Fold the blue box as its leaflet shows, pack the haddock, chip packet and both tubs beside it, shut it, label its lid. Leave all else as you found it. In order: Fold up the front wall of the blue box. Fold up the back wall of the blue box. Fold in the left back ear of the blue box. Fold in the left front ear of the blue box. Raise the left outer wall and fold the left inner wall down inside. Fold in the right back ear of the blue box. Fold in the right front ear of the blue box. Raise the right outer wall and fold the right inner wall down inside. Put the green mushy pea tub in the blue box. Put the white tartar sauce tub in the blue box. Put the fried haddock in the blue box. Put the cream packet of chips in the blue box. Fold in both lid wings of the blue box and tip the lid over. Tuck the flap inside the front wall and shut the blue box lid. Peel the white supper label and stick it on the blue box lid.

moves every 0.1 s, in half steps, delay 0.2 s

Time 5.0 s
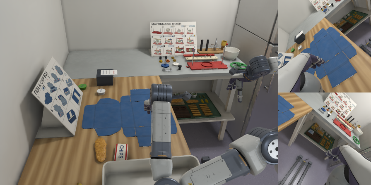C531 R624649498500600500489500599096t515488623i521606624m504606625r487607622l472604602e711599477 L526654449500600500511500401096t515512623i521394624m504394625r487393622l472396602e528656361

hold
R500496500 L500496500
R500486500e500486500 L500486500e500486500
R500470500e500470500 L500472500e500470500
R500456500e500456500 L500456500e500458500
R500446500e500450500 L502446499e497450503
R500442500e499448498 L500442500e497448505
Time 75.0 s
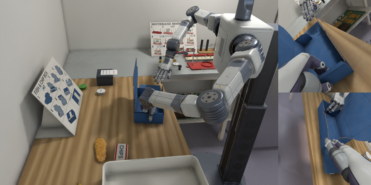C531 R557683602502600503446504416030t555604574i527644596m505653602r483645597l461621588e612596681 L522691503498600500496500400003t516468624i527450624m507449623r490457556l478459552e572618423

R490570478497492500500
R444544478502486499500e417524477
R415512487506482498500e417504477
R405488487512476496500e408490469
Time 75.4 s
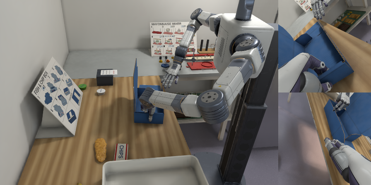C531 R564696600500600500446500416029t555604574i527643597m505653602r483645597l461621588e606601679 L522691503499600500496500400003t516468624i527450624m507449623r490457555l478459552e572618423

R405480481517472492500e406490463
R410476475521468491500m499501499e405490456
R417474467522466492500
R424474463523466494500m498501499
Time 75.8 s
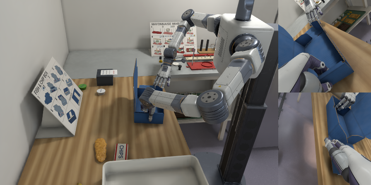C531 R547694598503600508461509408029t555604574i527643597m506652603r483645597l461621588e589599672 L522691503499600500496500400003t516468624i527450624m507449623r490457556l478459552e572618423

R432474457523466494500m498501498
R441476452525466496500m498502498
R451474442526466497500
R464474436527468499500e420474413
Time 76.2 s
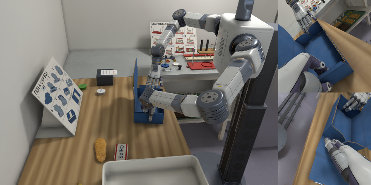C531 R533689592504597524484525404029t555604574i527643597m504652603r483645597l461621588e571597660 L522691503499600500496500400003t516468624i527450624m507449623r490457555l478459552e572618423

R481474428526468500500e427470412
R505478424523470500500
R520486435518478501500m501499501
R514490460508488501500
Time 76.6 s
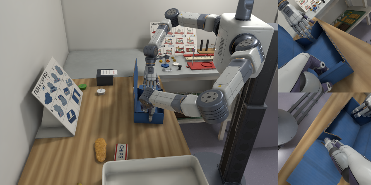C531 R527683580497591541505541409030t555604574i527642598m503654601r483645597l461621588e557592644 L522691503499600500496500400003t516468624i527450624m507449623r490457555l478459552e572619423

R503486503497500500500t501500500i500501499
R491466546483510498500i500502498
R484460582475514497500
R484480605473516499500e583508606
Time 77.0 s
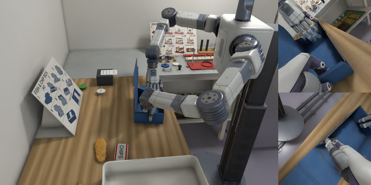C531 R529680575494589544511545411029t555604574i526643597m504653602r483645597l461621588e557590644 L522691502499600500496500400003t516468624i527450624m507449623r490457555l478459552e572619423

R491510610475514497500i500500501e585518593
R492526612476512499500e583522577
R494534610476512499500
R495536609479510499500
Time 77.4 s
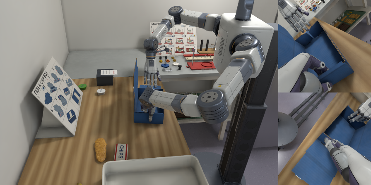C531 R528677594499596528502528404030t556604574i526644596m504653602r483645597l461621587e574592663 L522691503499600500496500400003t516468624i527450624m507449623r490457555l478459552e572618423

R501544610479508499500i500500499
R504552604480506501500
R508556602478506502500i501500500
R508558596480504501500e538530515
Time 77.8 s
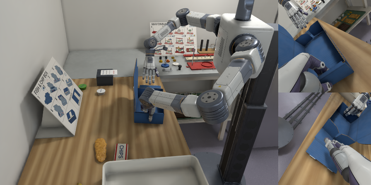C531 R528685615501599513496513401030t556604574i526644597m504653602r483645597l461621587e588599672 L522691503499600500496500400003t516468624i527450624m507449623r490457555l478459552e572618423

R507550582483504501500i500499501e525526508
R502528544e507512502
Re504502502
R496500498l499502497
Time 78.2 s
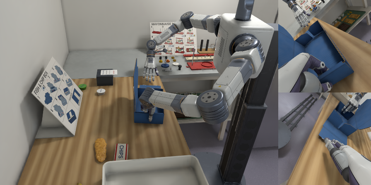C531 R530695632500600500492500400029t556604574i527643597m504653602r483645597l461621587e594604674 L522691503499600500496500400003t516468624i527450624m507449623r490457556l478459552e572618423

hold
hold
R502508499 L505520493507502497500
R506514495 L506518488517502496500
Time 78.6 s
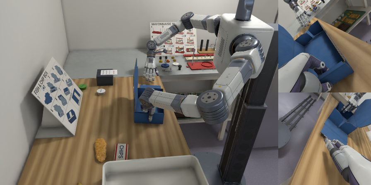C531 R530695632500600500492500400029t556604574i527643597m504653602r483645597l460621588e594604674 L522691503499600500496500400003t516468624i527450624m507449623r490457555l478459552e572618423

R511520494499502498500 L506518482525502496500
R508518491 L506518479526502494500
R502512468500500500500 L506518485517502496500
R494506438500496500500
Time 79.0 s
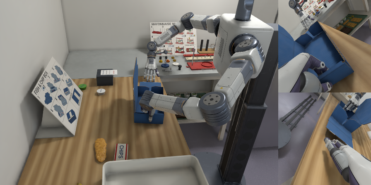C531 R532698632500600499492499400029t556604574i527643597m504653602r483645597l460621588e595605674 L522690501499599512495512401003t516467624i527450624m507449623r490457556l478459552e576621421

R490502418500494500500
R489500414498494501500 L506518495500502497500
R492502411496496501500e467504481
R493502415494500499500 L507518497497502497500
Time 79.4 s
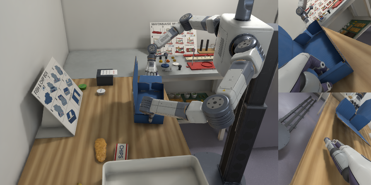C531 R531699620500600499494499400029t556604574i527643597m504653602r483645597l460621588e590607672 L522690501500598517495517402003t516467624i527450624m507449623r490457556l478459552e577622420

R495502437494500499500 L508518501486502498500
R497498464 L509518505473502499500
R499496486497500500500 L509520508463502499500
R498494491 L508520509458500498500
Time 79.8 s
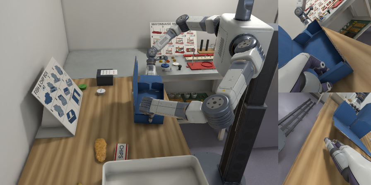C531 R530699606500600496495496400029t556604574i527643597m504653602r483645597l460621588e585608669 L522691501500599513494513401003t516467624i527450624m507449623r490457556l478459552e575620421

R498492491497500500500 L508522509458500498500
R497486487496500501500 L508522507462500500500i493511495m498512494r500499500l500499499e459480528
R497464471493500501500 L507520502472502500500e471486521
R496440454490500500500 Li495512494
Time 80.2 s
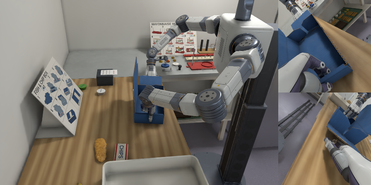C531 R530698604500600495495495400029t556604574i527643597m504653602r483645597l460621588e585608669 L522691502499599488495488401004t516469625i526451624m507450623r490457556l478459552e568616425

R495420450488500502500l500502497
R496416457488500502500e503470507 Lm497514493l501500500
R497438474m500503496 L507518497496500498500
R498472488494500499500m500504495
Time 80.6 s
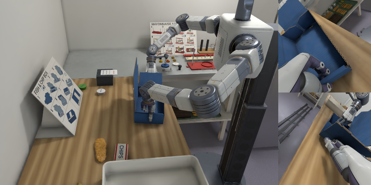C531 R529686596499599489495489401027t556604574i527643597m504649607r483645597l460621588e585603670 L522691502498598481495481402004t516469624i527451624m508449624r490457556l478458551e566615427

R500498497m500504495 L506516495
hold
Rm501503496
Rm501503497
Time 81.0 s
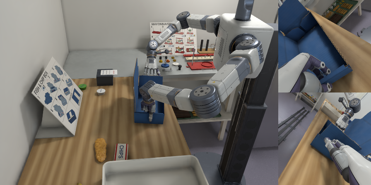C531 R529680594499599485495485401029t556604574i527643597m504652603r483645597l461621588e585602670 L522691503498598481495480402004t516469624i527451624m504450624r490457556l478458551e566615427

hold
R500500497m500502498
Rm500502497 Li493512494m500513492
hold
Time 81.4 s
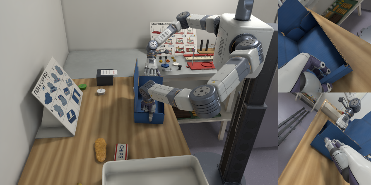C531 R529680594499599485495485401029t556604574i527643597m505654601r483645597l461621588e585602670 L522691503498598480495480402004t516469624i527451624m504450624r490457556l478458551e566615427

hold
Rm500501499
Rm500502498 Li493513493m497512492
Rt502499501i500499502m500499502l500501499
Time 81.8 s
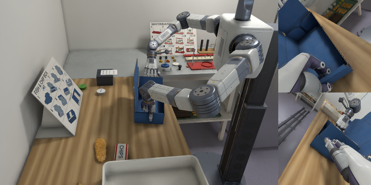C531 R529680594499599485495485401030t556604574i527643597m505654600r483645597l461621588e585602670 L522691503498598480495480402004t517469624i527451624m508450624r490457556l478458551e566615427

Rt517483510i499492509m500494507r500493507
R499500498t522455528i498481518m501482515r502458523l502481513 Li501514494m499514492
Rt503427543i498472522m502468519r505412509l510441514
Rt461411541i498473517m502466515r507407465l517422486
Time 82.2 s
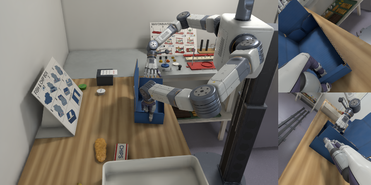C531 R530680594499599485495485401034t566595580i526638603m505650605r483640602l461621588e586602670 L523691503498598480494480402004t514468624i517449624m505449623r490457556l478458551e566615427

Rt441425523i499481510m501475509r505442446l514442460
Rt452456506m500483504l512478460
Rt476480497m500488502l505498483
Rt491493498m500491501r500500498l501500495
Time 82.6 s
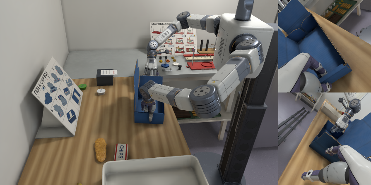C531 R530680594499599485495485401095t530500626i524608623m507612624r490540573l477539571e586602670 L523691503498598480494480402004t514468624i519449624m506449624r490457556l478458551e566615427

Rt497505500i500495501m500493500r500500499l500500497
R497498490494500499500t498512501i500488502m500488500
R496494480487500500500t500514501i500486501m500489500 Lt504466485i501515493m498515491
R496490473483500501500i500488500m500489500
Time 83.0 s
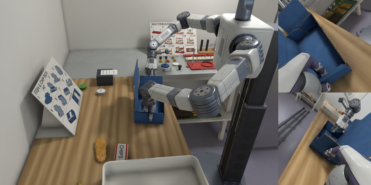C531 R530680594499599485495485401095t515491624i524603625m506600626r490540566l478539560e586602670 L523691503498598480494480402004t514468624i519449624m506449624r490457556l478458551e566615427

R497490471480500501500i500490500m500489500
R496490470480502501500t500503498i500490499m500489499
R496492470480502501500t499508500i500490500m500495500
R496496470483502501500t499511500i500496500m500497500
